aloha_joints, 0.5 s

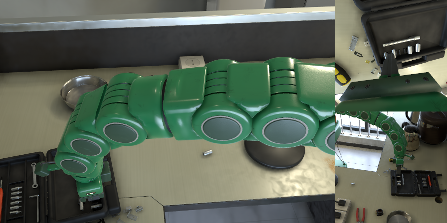R joints -53 24 -12 8 -2 24 157, 370 765 47, 17 3 -98, 97 18 17, 0. Camera -129 637 759, 73 -6 -68, -8 -100 0
[-0.929, 0.416, -0.217, 0.140, -0.029, 0.411, 2.744, 0.00]

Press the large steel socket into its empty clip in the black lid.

[-0.932, 0.416, -0.220, 0.143, -0.028, 0.409, 2.751, 0.00]
